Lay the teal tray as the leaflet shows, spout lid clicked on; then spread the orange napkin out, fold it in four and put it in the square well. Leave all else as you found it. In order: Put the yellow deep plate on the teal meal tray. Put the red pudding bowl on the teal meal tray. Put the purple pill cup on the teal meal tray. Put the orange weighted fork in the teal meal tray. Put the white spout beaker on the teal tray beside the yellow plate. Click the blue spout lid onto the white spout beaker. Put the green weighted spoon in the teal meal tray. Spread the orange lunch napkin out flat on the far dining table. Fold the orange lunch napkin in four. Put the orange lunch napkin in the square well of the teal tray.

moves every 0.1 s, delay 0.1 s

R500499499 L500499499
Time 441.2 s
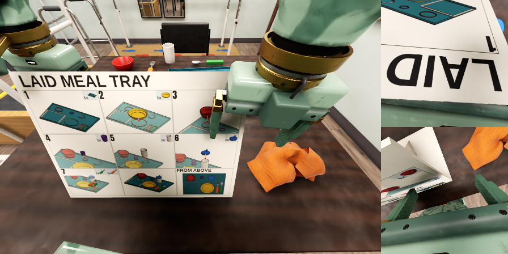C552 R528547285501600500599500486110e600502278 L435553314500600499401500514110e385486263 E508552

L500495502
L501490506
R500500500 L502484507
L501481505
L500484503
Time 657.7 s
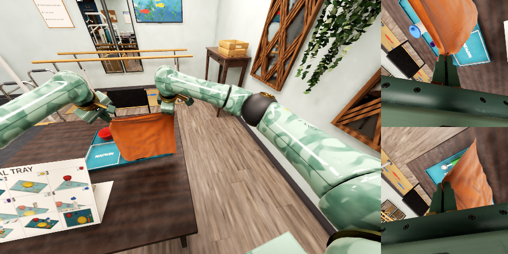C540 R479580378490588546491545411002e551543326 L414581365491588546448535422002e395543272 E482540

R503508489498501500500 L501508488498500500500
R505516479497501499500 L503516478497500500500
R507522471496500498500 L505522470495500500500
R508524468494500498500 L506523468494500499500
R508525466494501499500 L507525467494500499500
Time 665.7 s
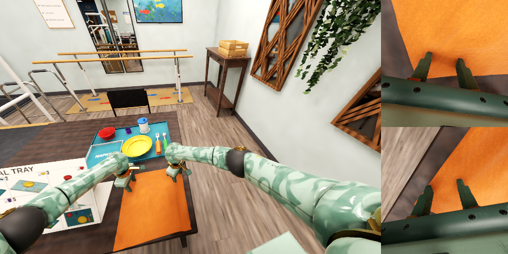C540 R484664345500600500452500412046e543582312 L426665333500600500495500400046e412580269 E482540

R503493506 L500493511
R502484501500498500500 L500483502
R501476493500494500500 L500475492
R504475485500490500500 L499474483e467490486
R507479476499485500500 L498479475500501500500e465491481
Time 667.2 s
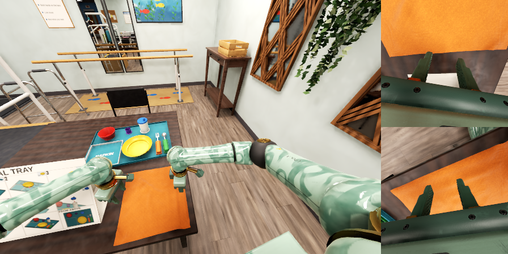C540 R491647323500600500501500400046e563578316 L424649311500600500490500401046e388572252 E482540

R499509500500499499500 L501509499500496500500
R499518500500498499500 L501518498500492500500
R499525501500497500500 L501525497500489500500
R498526501500497501500 L502526497500488500500
R499523501500497500500 L502523498500491500500
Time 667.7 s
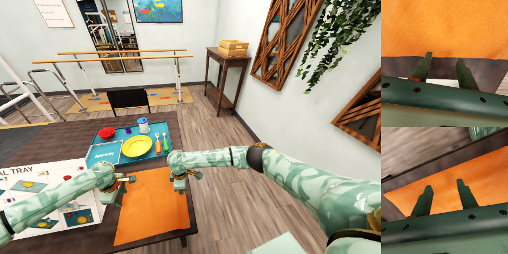C540 R491656324500600500504500400046e560582313 L425658311500600500504500400046e391577252 E482540

R499519500 L501519499500495500500
R500516500 L500517499
R500514499500500501489 L500514499501499500488
R501509499 L500508499
R501503499500500500490 L499503499500500500484
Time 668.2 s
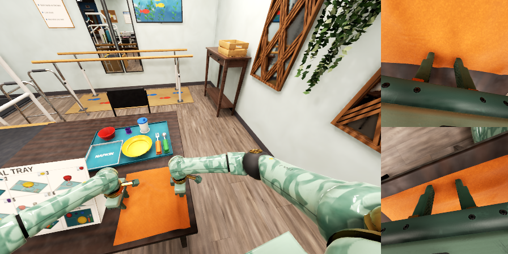C540 R490664325500600500506500400035e558585311 L425665311500600500509500400034e394581252 E482540

R502503499500500499490
R502503500500500500490 L498503500500501500490
R503503500499500500490
R503503500499500500490 L498503499500500501493
R503503500500500499492 L497503499500500501493
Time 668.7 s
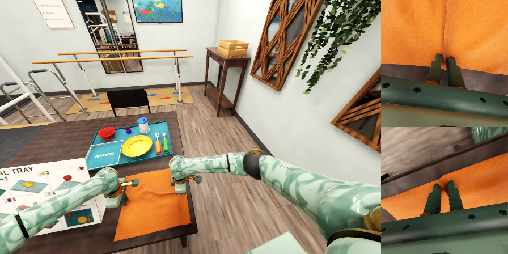C540 R491664325499600500506500400012e558585311 L425665311500600500509500400004e394580253 E482540

R503503499500500499494 L497503499500500500500
hold
R502503500500500500495
hold
hold
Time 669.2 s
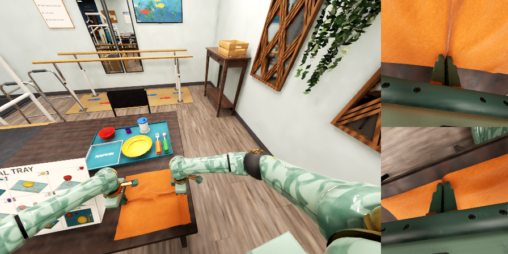C540 R491664324499600500506500400002e559585311 L424665311500600500509500400004e393580252 E482540

hold
hold
R500496500 L501496499
R498489500 L502489500
R495483499 L504483501500500500495
R496483499 L505483500
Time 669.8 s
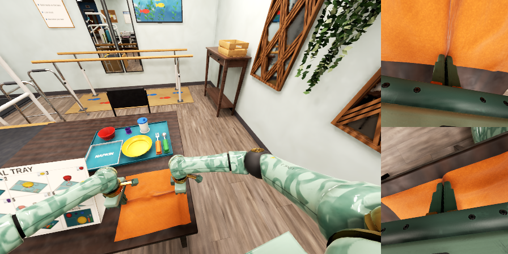C540 R490660324500600500506500400002e559583312 L425662310500600500509500400002e392579252 E482540

R497489499 L503489500
L501496500
hold
hold
hold
hold
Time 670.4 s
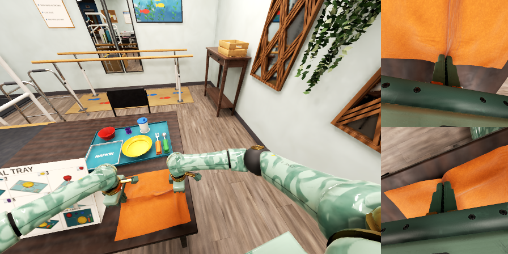C540 R490657324500600500506500400002e559582313 L426659311500600500509500400002e392578252 E482540

hold
R499490504 L500490504
R498480509 L499481509
R497474517502500500500 L496474516502500501500
R496473522504501501500 L495472522504500501500
R494471526506501501500 L494471525506500501500
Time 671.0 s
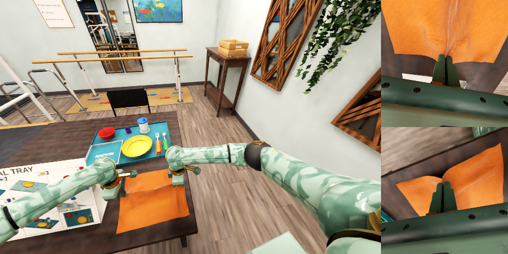C540 R488648330499600503506503400002e559577316 L425649317499600503509503400002e391574255 E482540

R494471526506500501500 L495471525506500501500
R494471526506500501500 L494470526507500502500
R494472526506500502500 L494471527506500502500
R494471527507500502500 L494471527506500502500
R494472527507500501500 L495471526506500501500
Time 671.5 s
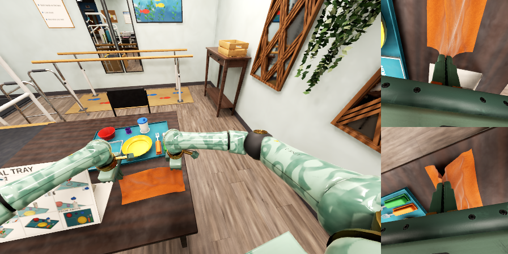C540 R485633344497599514505514401002e557570320 L422635331497599514509514401002e391567260 E482540

R495474523506500501500 L495474523506500501500
R496480517504500501500 L497481516505500501500
R500494502501500500500 L500494501502500501500
R503508486499500500500 L503507486499500500500
R506516475497500499500 L505516476497500499500
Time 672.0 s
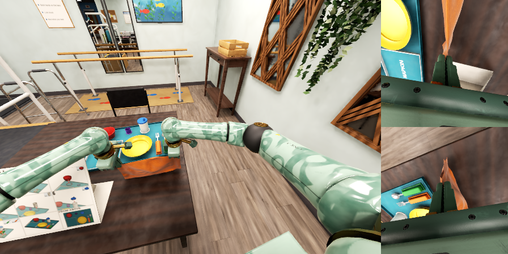C540 R484627349496598519505519402002e557566321 L421628335496598519508519402002e391565261 E482540

R506517472496500499500 L506518473496500499500
R506517472496500499500 L506518472496500499500e493504489
R507518472496500499500 L506518472496500499500
R507518472496500499500 L506518473496500499500
R506519472496500499500 L506519473496500499500
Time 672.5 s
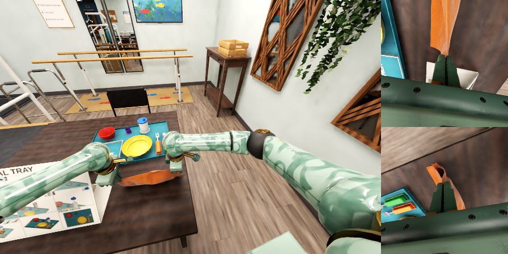C540 R487636335498599512505512401002e560572319 L424638321497599512509513401002e387568255 E482540

R506522472497500499500 L506522472496500499500
R506524471496500499500 L506524471496500499500
R506526471496500500500 L507526471496500499500
R506526472496500500500 L507527472496500499500
R507527471496500499500 L506527472496500499500
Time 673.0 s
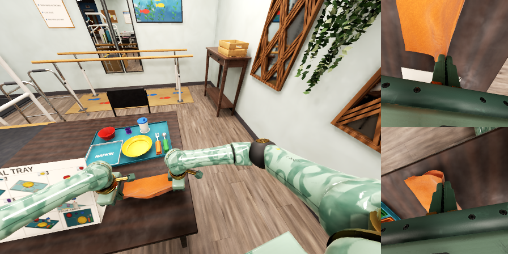C540 R490648321499600506505506400002e562578316 L427649308499600506509506401002e386572249 E482540

R507527471496500499500 L506527472496500499500
R506525473497500499500 L505525474497500499500
R505520477497500499531 L505521477498500500531
R504511482 L504512481498500500500
R504501485499500500536 L504501485499500500539
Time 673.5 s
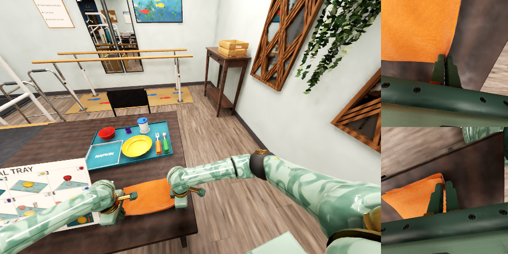C540 R493660308501600500505500400022e563585311 L429662295500600500509500400019e387578244 E482540

R503488490 L502488490
R501478493500500500503 L502478493500500500503
R500471497 L501471497
R498471498500502500504 L500470498
R490480502500511500500 L493472497
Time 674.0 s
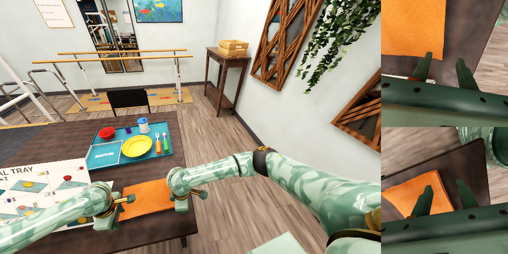C540 R494650304500600500504500400050e565581313 L430651291500600500509500400046e382574241 E482540

R480490505500522500504 L486474495
R473495507500530500500 L477469495
R471495508500533500504 L472463494
R470494508500534500500 L469460493
R470494508501534500504 L469460492
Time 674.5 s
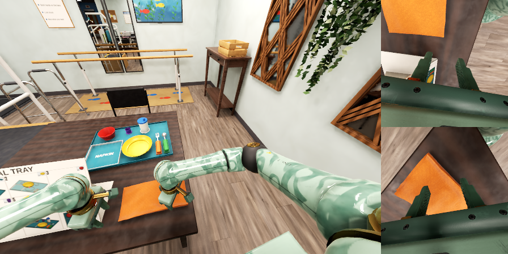C540 R481646308500600499455499411058e552580314 L419634288500600500509500400046e374562233 E482540

R471495508501535500500 L469459493
R471495508501535500505 L470460493
R471495508501534500500 L475466494
R470495508501533500503 L480474495
R472495508500532500500 L489485497
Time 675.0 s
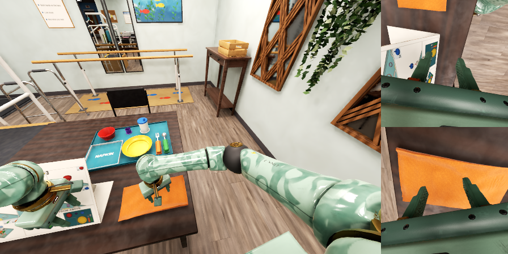C540 R467644312501600500415501448070e540578313 L405617285500600500509500400046e369552224 E482540

R475495507500529501500
R485497504501518501500
hold
hold
hold
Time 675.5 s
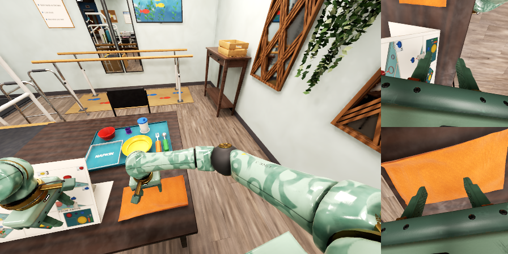C540 R459642314500600500402500479070e530576310 L404615285500600500509500400046e369550222 E482540

R500511501
R499523504
R499531505
R499532505
R499529504
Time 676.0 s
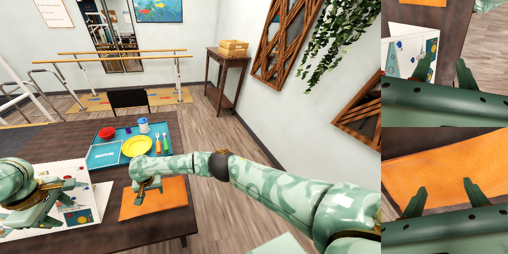C540 R458652316500600500402500479070e528579307 L404615285500600500509500400046e369550222 E482540

R500525503
R500521501
R501518500500499500486
R500511499
R500504498500500500486
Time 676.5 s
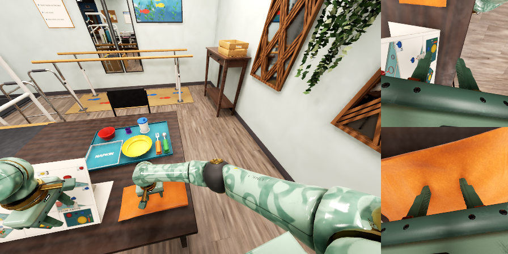C540 R457663317500600500402500478056e524584301 L404615285500600500509500400046e368550222 E482540

R501503498
R502503498500500499490
R502503498500500499490
R503503498500500500490
R503503497500500500490
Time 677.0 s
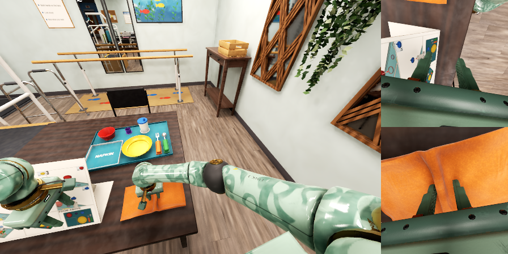C540 R457663316499600500402499478022e524584301 L404615285500600500509500400046e369550222 E482540

R503503498500500499490
R502503498500500499490
R502503498500500499494
R502503498500500499494
R502503499499500499495
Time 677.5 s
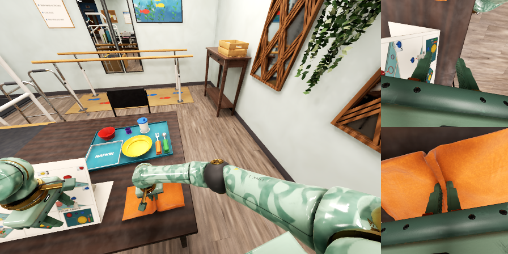C540 R457663316500600500402500478010e524584301 L404615285500600500509500400046e369550222 E482540

R502503499499500500495
R502503499500501500495
hold
hold
R502491500
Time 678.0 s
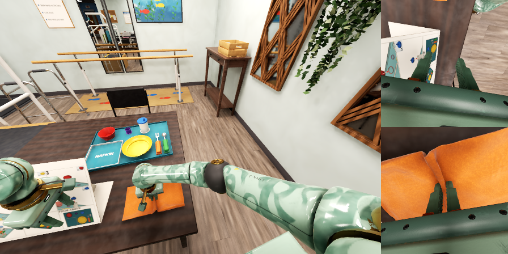C540 R457663316499600500402499479009e525584301 L404615285500600500509500400046e368550222 E482540

R502478500
R500467500
R500462500
R499460500
R500461500
